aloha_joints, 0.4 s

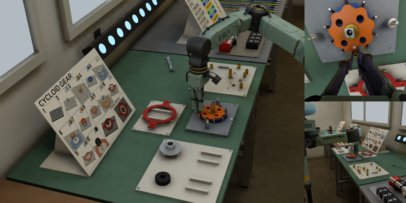R joints 60 99 -86 115 100 -90 82, 665 -13 48, 0 0 -100, 44 90 0, 11. Torso joints 569. Base. Camera 679 1383 912, 10 -85 -52, -99 -8 -6
[1.047, 1.735, -1.508, 2.014, 1.748, -1.562, 1.425, 0.09, 0.569, 0.000, 0.000, 0.000]

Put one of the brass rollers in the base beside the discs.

[1.050, 1.730, -1.511, 2.017, 1.741, -1.560, 1.421, 0.07, 0.569, 0.000, 0.000, 0.000]
